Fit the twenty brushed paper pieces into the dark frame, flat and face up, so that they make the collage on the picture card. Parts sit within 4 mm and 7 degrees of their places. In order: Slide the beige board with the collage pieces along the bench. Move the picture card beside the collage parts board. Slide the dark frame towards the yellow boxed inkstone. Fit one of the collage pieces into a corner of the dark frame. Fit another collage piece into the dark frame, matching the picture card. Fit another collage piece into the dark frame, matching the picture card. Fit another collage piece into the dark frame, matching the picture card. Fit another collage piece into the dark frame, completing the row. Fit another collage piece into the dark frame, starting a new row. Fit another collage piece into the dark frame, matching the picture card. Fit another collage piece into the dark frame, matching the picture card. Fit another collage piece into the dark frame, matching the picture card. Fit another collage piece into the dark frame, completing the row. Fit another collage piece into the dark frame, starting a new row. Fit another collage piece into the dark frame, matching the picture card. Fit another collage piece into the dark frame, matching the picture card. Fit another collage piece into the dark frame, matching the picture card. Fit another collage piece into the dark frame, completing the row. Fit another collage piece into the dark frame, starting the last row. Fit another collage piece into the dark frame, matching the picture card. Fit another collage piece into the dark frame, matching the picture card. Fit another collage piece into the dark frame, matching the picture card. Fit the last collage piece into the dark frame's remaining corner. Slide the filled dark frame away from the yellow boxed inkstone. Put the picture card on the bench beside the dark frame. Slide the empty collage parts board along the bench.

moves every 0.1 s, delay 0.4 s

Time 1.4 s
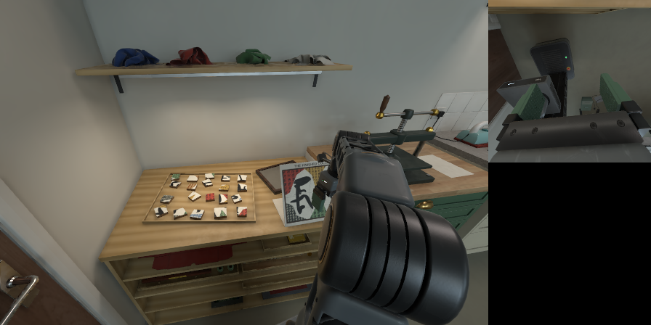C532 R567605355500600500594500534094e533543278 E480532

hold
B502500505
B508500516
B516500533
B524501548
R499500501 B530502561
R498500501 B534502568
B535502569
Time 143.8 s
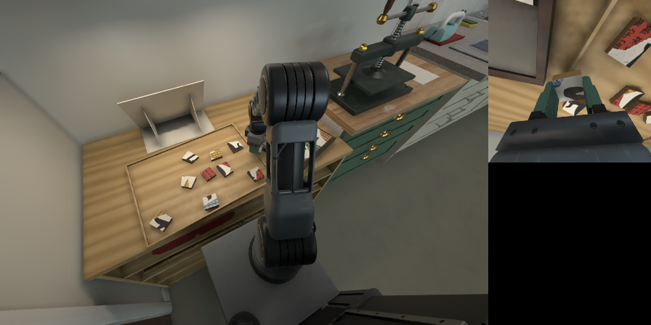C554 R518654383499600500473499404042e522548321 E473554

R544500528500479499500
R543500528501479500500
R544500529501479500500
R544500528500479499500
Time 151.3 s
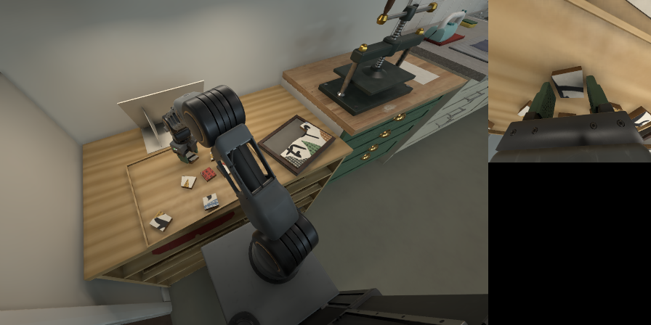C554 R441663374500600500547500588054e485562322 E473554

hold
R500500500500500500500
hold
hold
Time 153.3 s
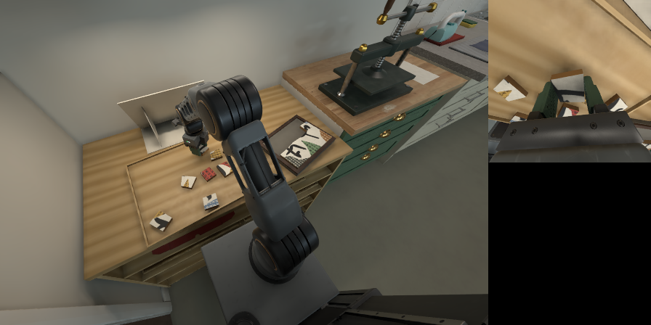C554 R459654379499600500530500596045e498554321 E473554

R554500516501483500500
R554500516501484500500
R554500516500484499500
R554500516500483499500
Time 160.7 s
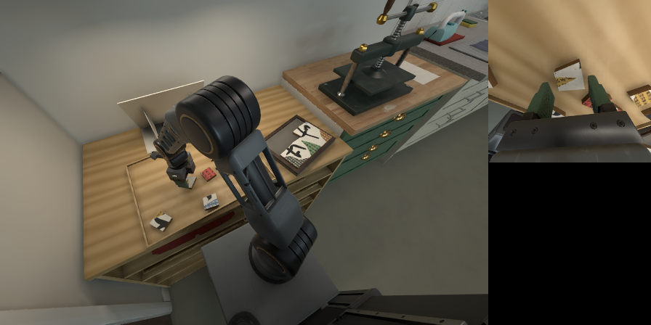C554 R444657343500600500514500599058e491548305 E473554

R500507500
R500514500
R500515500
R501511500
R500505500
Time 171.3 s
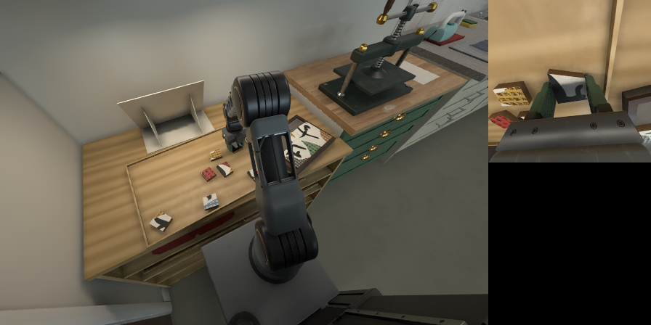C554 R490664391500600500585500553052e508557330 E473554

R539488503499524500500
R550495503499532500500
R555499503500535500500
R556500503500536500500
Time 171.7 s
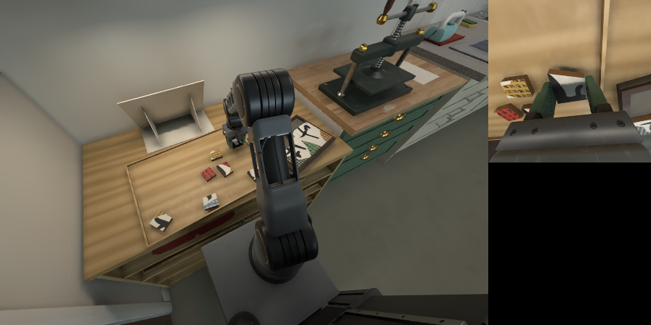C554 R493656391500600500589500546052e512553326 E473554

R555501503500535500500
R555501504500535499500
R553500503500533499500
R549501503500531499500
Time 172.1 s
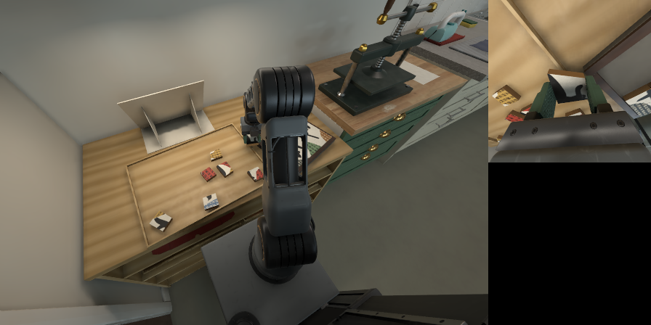C554 R518654392499600500600501494052e521552326 E473554

R537505502500524500500
R525507502500516500500
R512505501500507499500
R504502500500502499500
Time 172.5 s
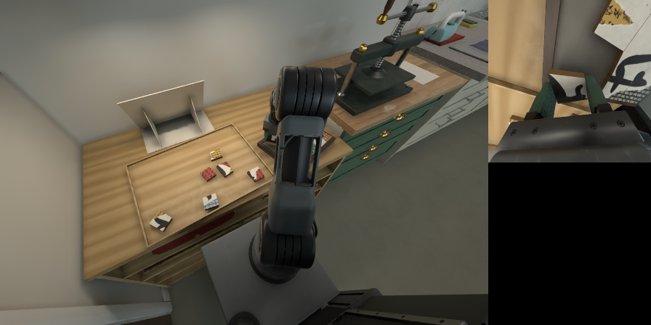C554 R540655394500600500585500447052e531553327 E473554

R500500500
hold
hold
hold
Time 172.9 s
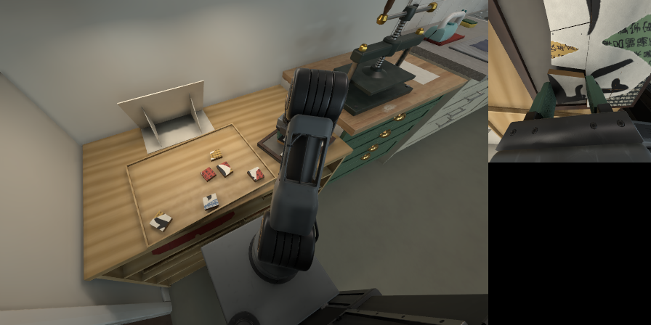C554 R547657394500600500575500434052e534555328 E473554

R499504500
R499507500
R500508500
R502506500500499500500
R503503500
R503501500
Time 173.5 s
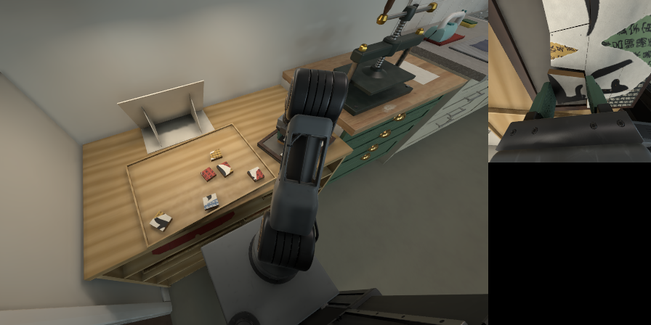C554 R547658394500600500576500435052e534555329 E473554

hold
R501500500
hold
hold
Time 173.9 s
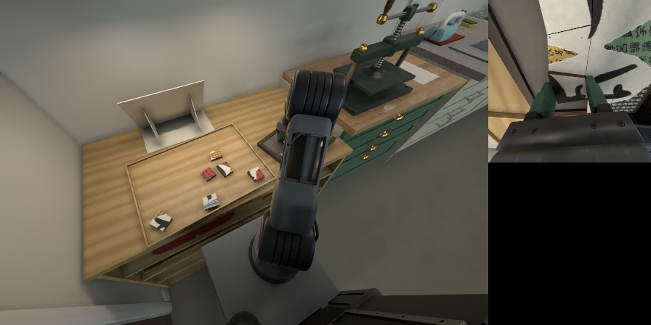C554 R548660394500600500576500435052e535556330 E473554

hold
R500500500500500500505
hold
hold
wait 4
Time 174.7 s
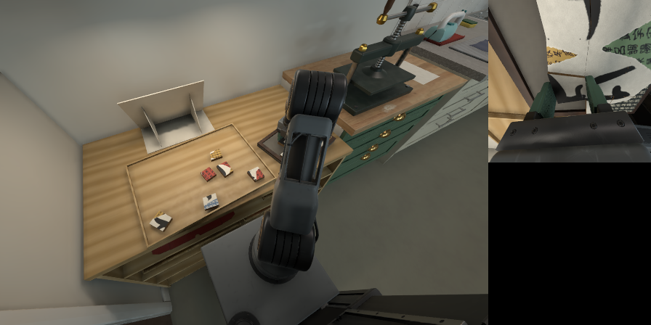C554 R548660394500600500576500435052e535556330 E473554

hold
R500492500
R498485498500501500505
R491485489500503500500
R481490478500505500500
R473495469500507500500
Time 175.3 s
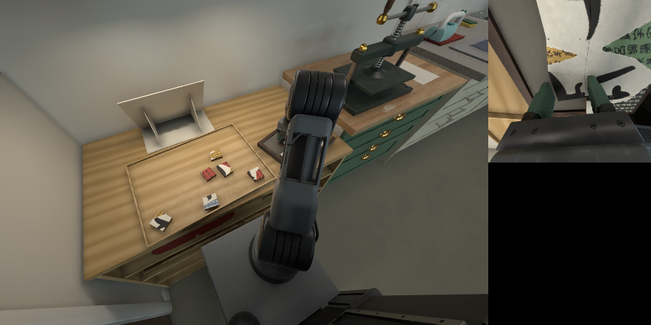C554 R548659394500600500576500435057e535556329 E473554

R468498463500509500500
R465500460500510500500
R465500459500510500500
R465500460499509501500
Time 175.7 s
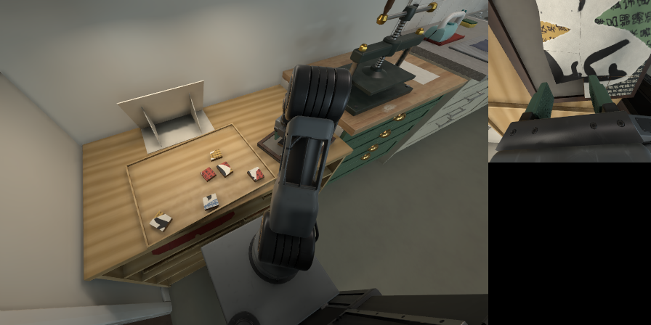C554 R541654386500600500571500430062e531549322 E473554

R465500460499509501500
R467502462499509500500
R470504465500508500500
R479508475500506501500
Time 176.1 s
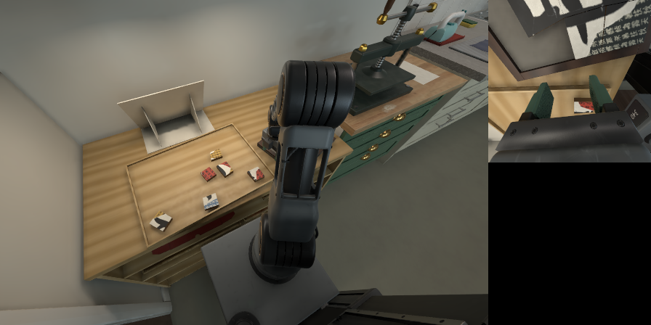C554 R524654366500600500559500420062e525542310 E473554

R487510485500504501500
R494508494
hold
R500500500499500500500
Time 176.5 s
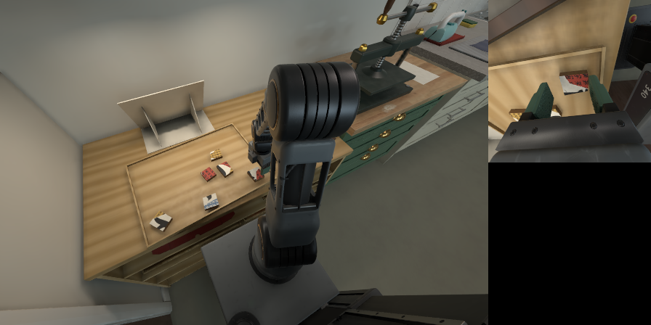C554 R514655354500600501551500414062e521539302 E473554

hold
hold
R500500500
hold
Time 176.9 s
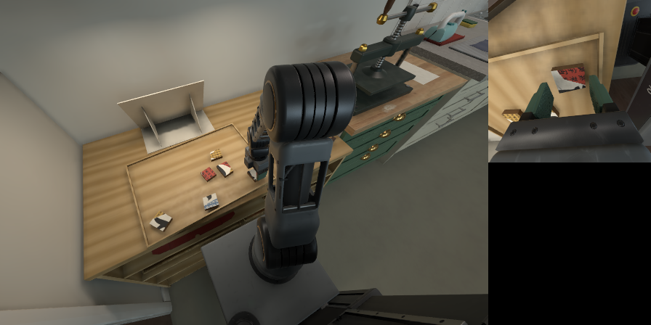C554 R512657352500600500549500413062e520539302 E473554

hold
R500507500
R501514500
R501515500
R501511500
R500506500
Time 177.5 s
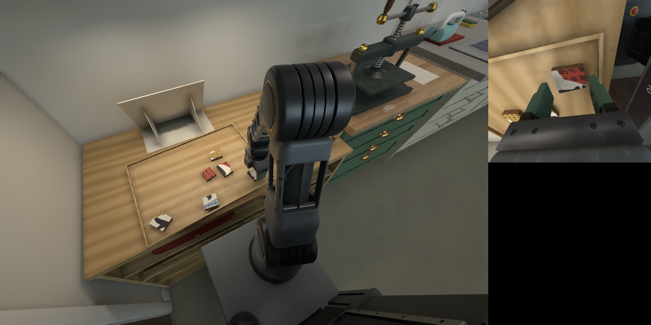C554 R512659352500600500550500413062e520540304 E473554

hold
hold
R500500500500500500490
hold
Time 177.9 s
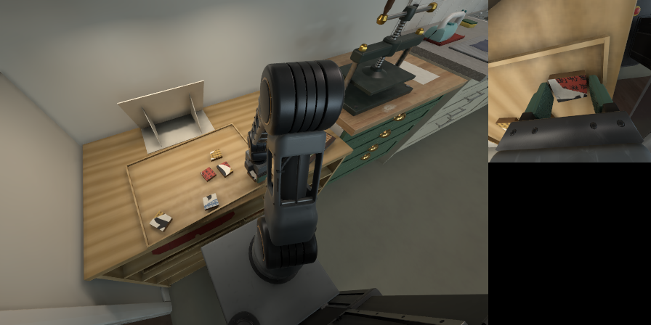C554 R512664352500600500550500413062e519541308 E473554

hold
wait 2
R500500500500500500497
hold
hold
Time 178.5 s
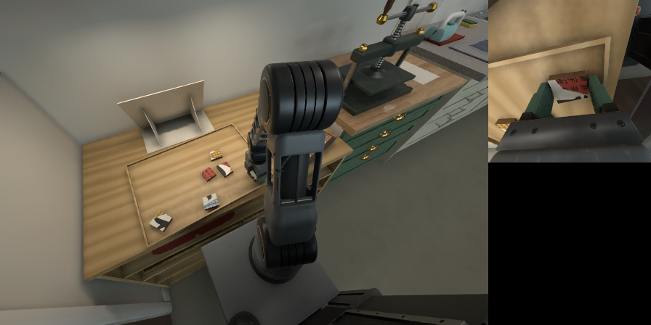C554 R512664352500600500550500413053e519541308 E473554

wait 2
R500491500
R501482500500498500500
R503480503500489500500
R506483508500478500500
R509488512500466500500
R511493514500458500500
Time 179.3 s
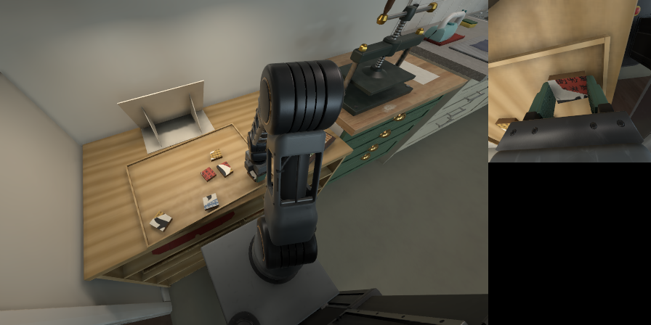C554 R513661352500600500550500413053e520540304 E473554

R512498515500455500500
R512499515500454500500
R512499515501454500500
R512500515501454500500
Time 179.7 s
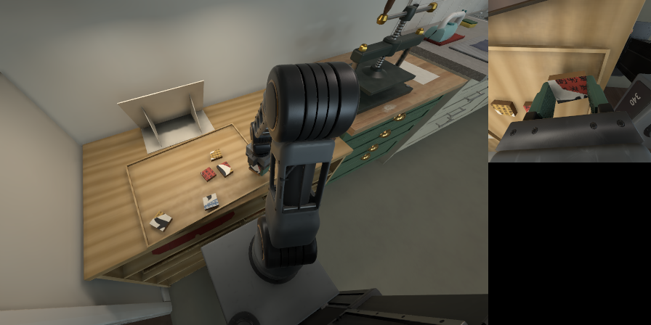C554 R516654356500600500579500439053e521539303 E473554

R512500515500454500500
R512500515500454499500
R512500515501454499500
R512500515500454500500
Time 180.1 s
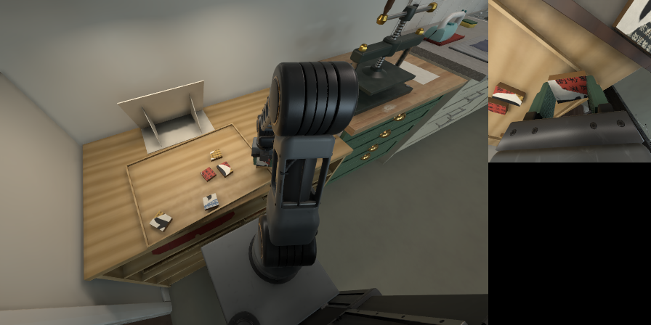C554 R521654363499600500600501502053e523541307 E473554

R512500515500454500500
R511500515500454500500
R511500515501454500500
R512500515501454500500
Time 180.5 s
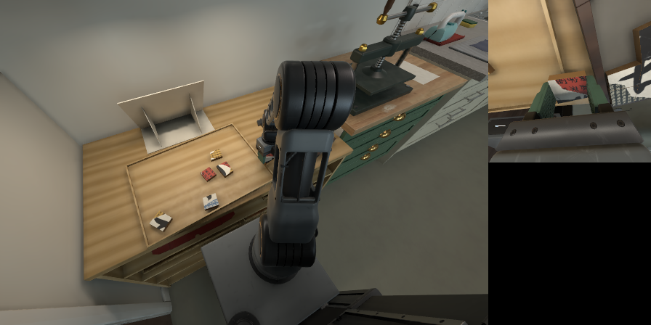C554 R527654370500600500570500571053e525543311 E473554

R512500515500454499500
R512501515500454499500
R511502514501456500500
R511503513501459500500
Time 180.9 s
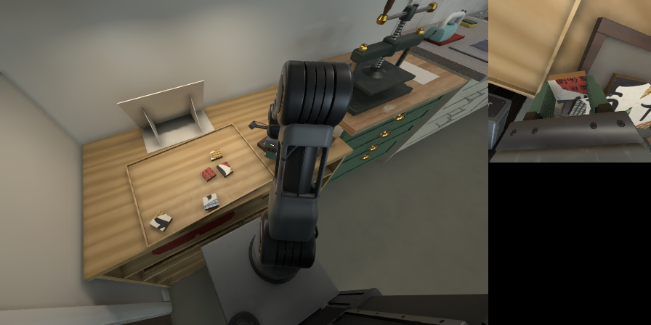C554 R531654376499600500517500599053e527545316 E473554

R509504511500468500500
R506505507500478500500
R503503503500489500500
hold
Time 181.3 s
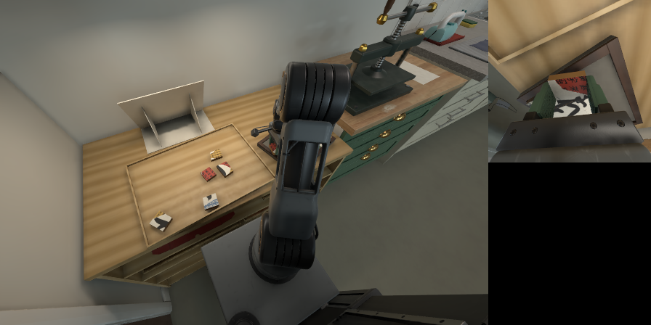C554 R536655383500600500446500584053e529548320 E473554

R500500501
R500500500501500500500
hold
hold
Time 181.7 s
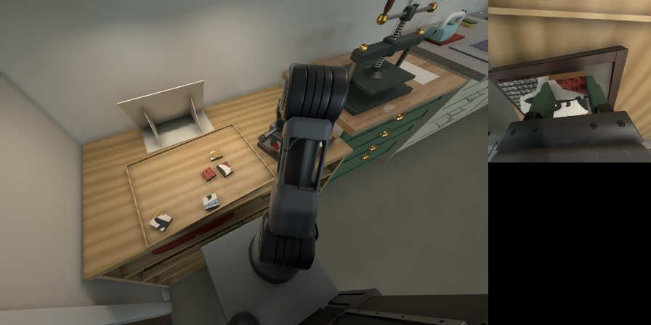C554 R538656385500600500430500571053e530550322 E473554

hold
R500503501
R500505500
R500506500
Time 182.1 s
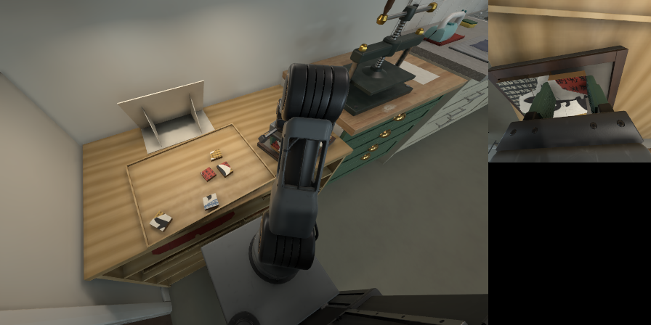C554 R538656385500600500430500571053e530549322 E473554

R501505500
R502503500
R503501500
R502501499
R501503499
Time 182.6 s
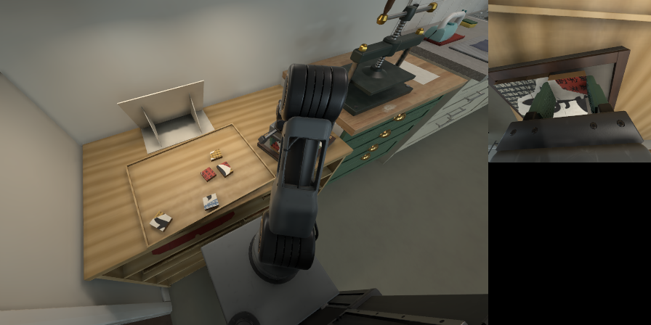C554 R538658385500600500430500571053e530550323 E473554

hold
hold
hold
R500500500500499500505
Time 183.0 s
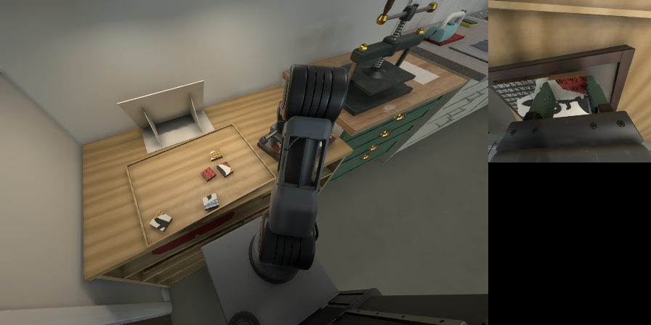C554 R539659385500600500430500571053e531551324 E473554

hold
hold
hold
hold
hold
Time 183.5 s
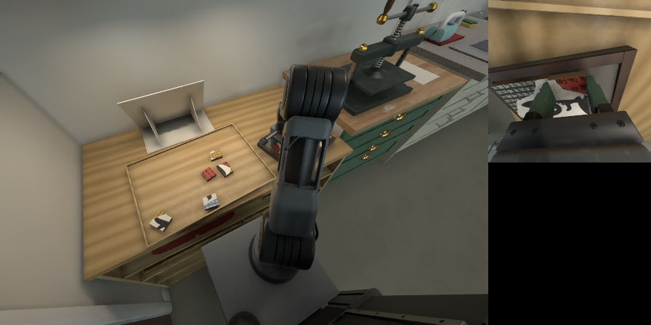C554 R539660384500600500429500571053e531551324 E473554

hold
hold
hold
hold
R500492500
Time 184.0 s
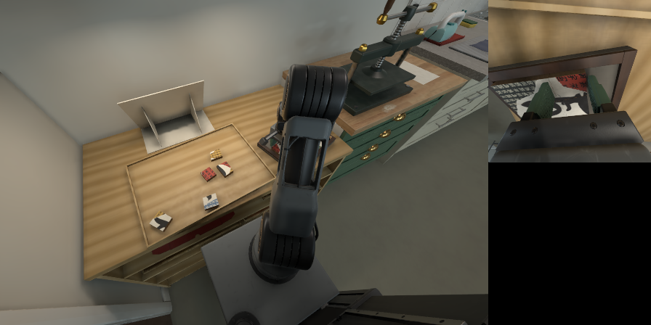C554 R539660384500600500429500571058e531551324 E473554

R498484498500502500503
R488485489500510500500
R476491479499520500500
R466495470499527500500
R461498465500532500500
R459500463500534500500
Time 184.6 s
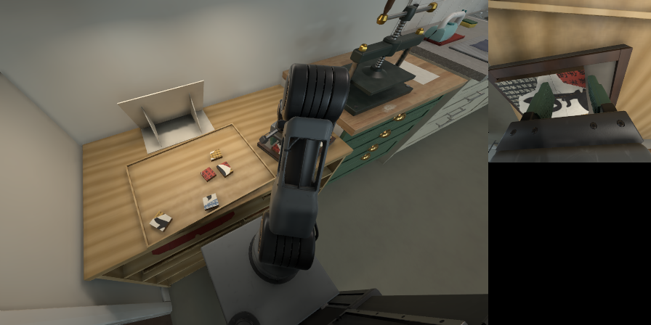C554 R537655383500600500434500575058e529548320 E473554

R459501463499534500500
R458500463499534501500
R458500463500535501500
R458500463500535501500
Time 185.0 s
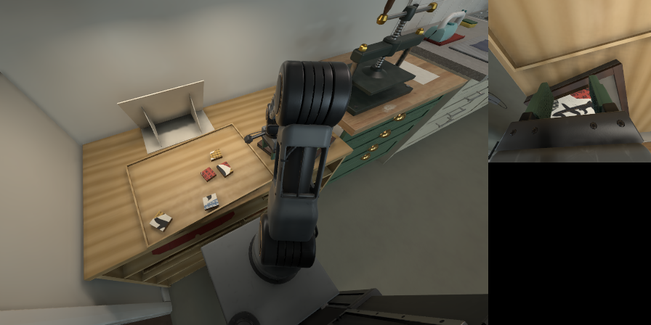C554 R523654371500600500467500594061e523542310 E473554

R458500464499534501500
R459500464499534501500
R459500463499534500500
R458500463500534500500
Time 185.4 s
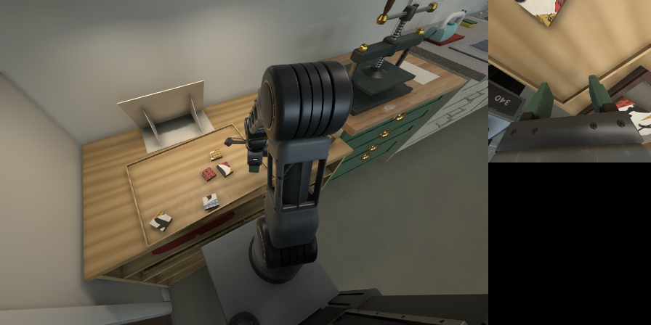C554 R503654353500600501525499597061e518538300 E473554

R458501464500534501500
R460502465499532501500
R463503468499530501500
R473507477499522501500
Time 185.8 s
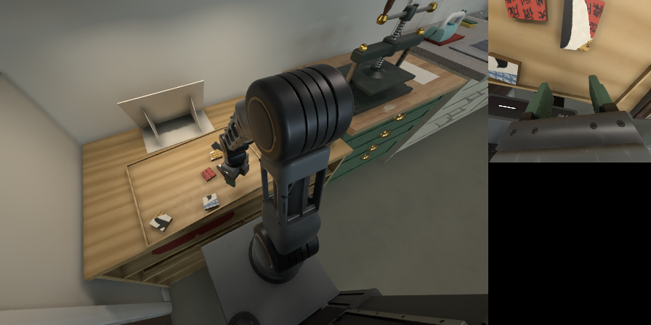C554 R486654337501600501569499573061e514537292 E473554

R483511486499514501500
R492508494
R497503498
R499500499500500501500
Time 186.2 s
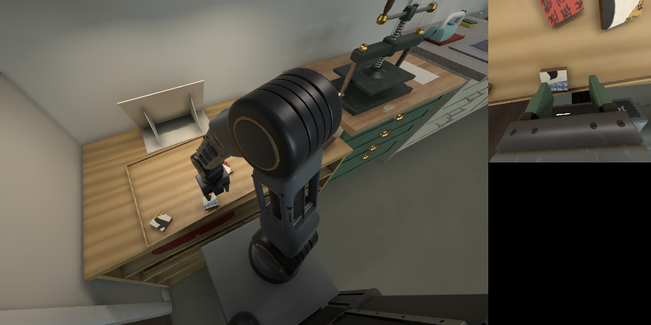C554 R472655324501600501591499540061e509537290 E473554

hold
R500500500500500500500
hold
hold
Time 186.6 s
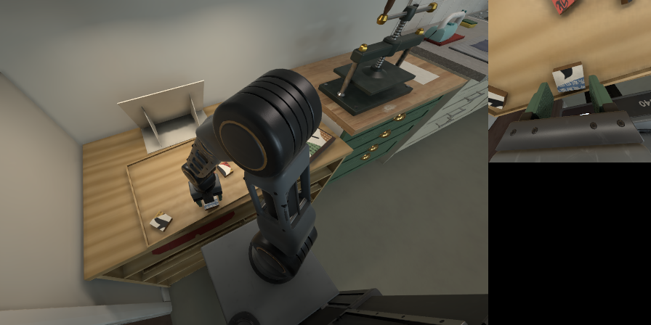C554 R469657322500600500594500533061e507538291 E473554

hold
R500507501
R500514501
R500515501
R501511500
hold
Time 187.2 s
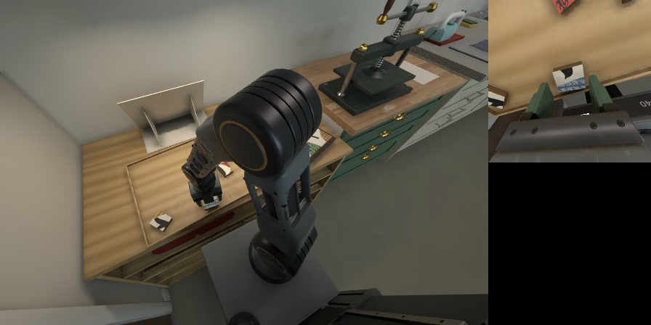C554 R469658322500600500595500533061e506538292 E473554

hold
R500500500
R500500500500500500489
hold
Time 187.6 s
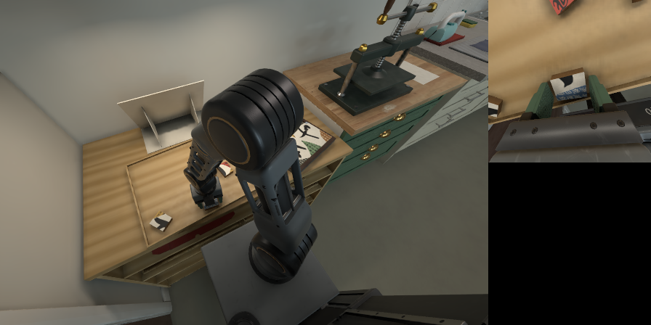C554 R469663322500600500595500533061e502540295 E473554

hold
hold
hold
hold
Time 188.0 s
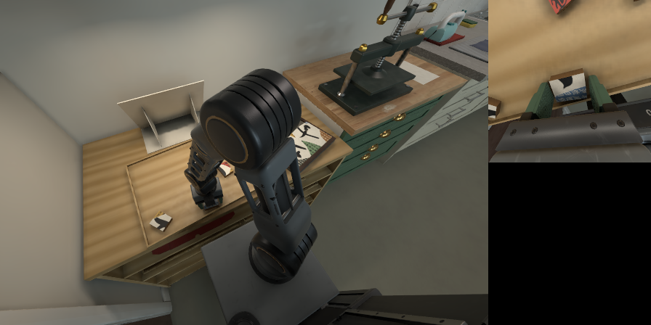C554 R469663322500600500595500533053e502540295 E473554

R500500500500500500497
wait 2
R500492500
R501483501
R506479507500497500500
R513480515500492500500
R524487526500486500500
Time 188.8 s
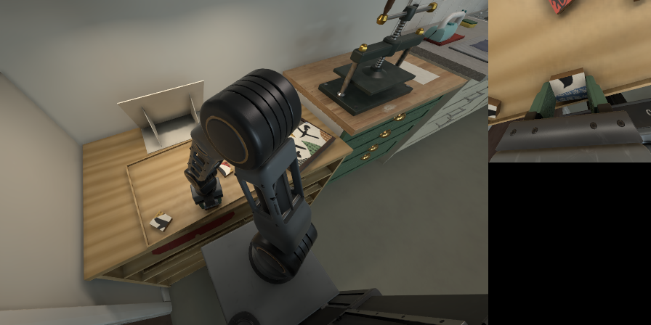C554 R469661322500600500595500533052e504539294 E473554

R532495534500482500500
R536499539500480499500
R537500540501479499500
R537500540501479499500
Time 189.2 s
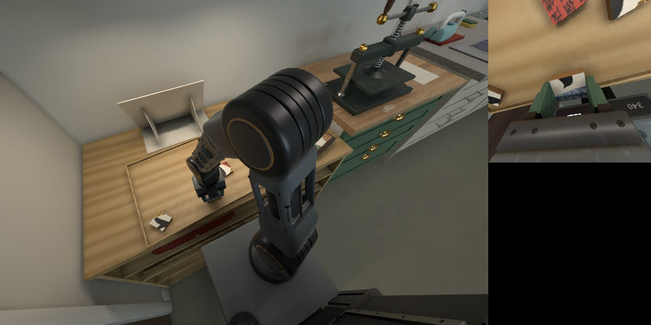C554 R475654328499600500590501543052e511537291 E473554

R537501539500479499500
R537501540500479499500
R537500540501479500500
R537500540501479500500
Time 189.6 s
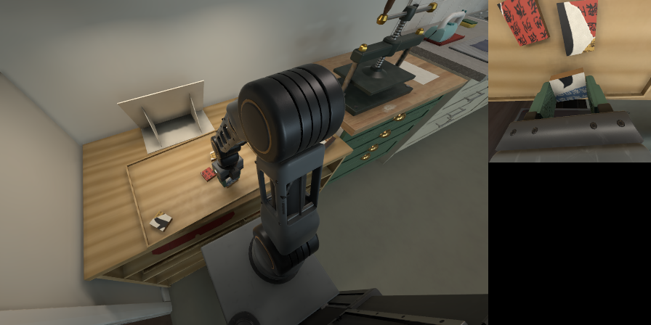C554 R490654345499600500573501568052e514538297 E473554

R537500540501480499500
R536501540501480499500
R537501540500479499500
R537501540500479499500
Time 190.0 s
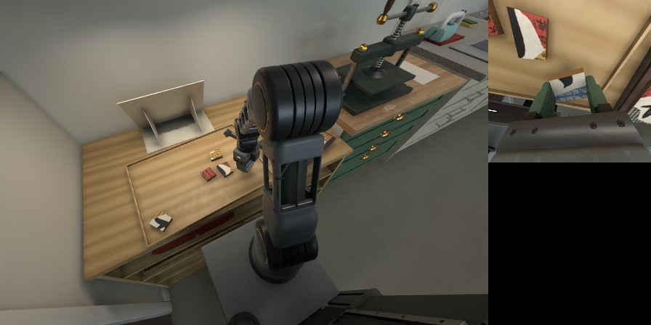C554 R508654364499600500545501589052e518541306 E473554

R536500540501479499500
R536500540501479500500
R537501540500479500500
R537501540500479499500
